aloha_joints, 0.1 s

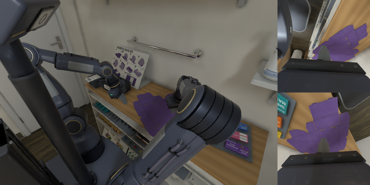R joints 0 23 20 99 -17 53 -31, 475 -91 914, 16 29 -94, -83 55 3, 0. L joints -26 -7 -6 126 -15 51 -44, 333 147 933, 24 -22 -95, 92 36 15, 0. Torso joints 393. Base. Camera -38 -356 1433, 57 59 -58, 70 -71 -3
[-0.447, -0.131, -0.111, 2.200, -0.267, 0.893, -0.776, 0.00, -0.007, 0.397, 0.341, 1.728, -0.289, 0.921, -0.535, 0.00, 0.393, 0.000, 0.000, 0.000]

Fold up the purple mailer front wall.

[-0.434, -0.212, -0.203, 2.269, -0.228, 0.866, -1.070, 0.00, -0.057, 0.523, 0.365, 1.655, -0.322, 0.868, -0.581, 0.00, 0.393, 0.000, 0.000, 0.000]
